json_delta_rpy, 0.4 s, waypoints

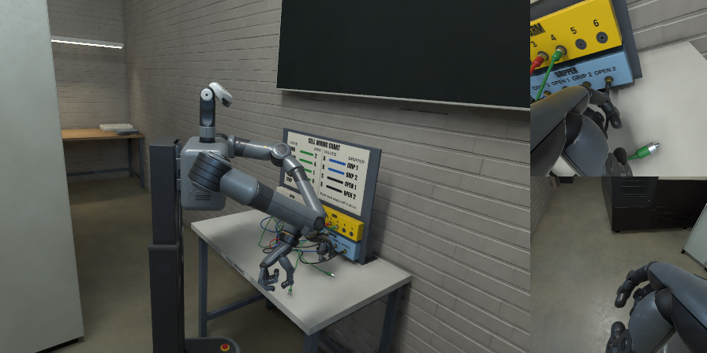R 288 -490 227, 18 -48 -86, -98 -3 -19, 8, tips 17 29 107, 25 64 109, 6 44 75, -13 40 67. L 577 -54 71, 20 -22 -95, -65 -76 4, 13, tips 17 -26 108, 26 -67 109, 6 -44 75, -13 -41 66. Base. Camera 128 -1312 807, 12 95 -27, 99 -11 6

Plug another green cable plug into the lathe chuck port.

{"right": {"position": {"x": -0.2, "y": 0.5, "z": 0.3}, "grip": 0.08, "thumb": {"thumb_x": -0.3, "thumb_y": -0.1, "thumb_z": 0.0}, "index": {"index_x": 0.0, "index_y": 0.7, "index_z": 0.2}, "middle": {"middle_x": 0.0, "middle_y": -0.1, "middle_z": -0.7}, "ring": {"ring_x": -0.2, "ring_y": 0.1, "ring_z": -0.6}}, "left": {"position": {"x": 14.8, "y": -14.5, "z": -73.5}, "rotation": {"roll": -0.3, "pitch": -0.3, "yaw": 0.6}, "thumb": {"thumb_x": 0.0, "thumb_y": 0.2, "thumb_z": 0.0}, "index": {"index_x": -0.4, "index_y": -0.1, "index_z": -0.1}, "middle": {"middle_x": 0.0, "middle_y": 0.0, "middle_z": 0.1}, "ring": {"ring_x": -0.2, "ring_y": -0.4, "ring_z": -0.3}}}
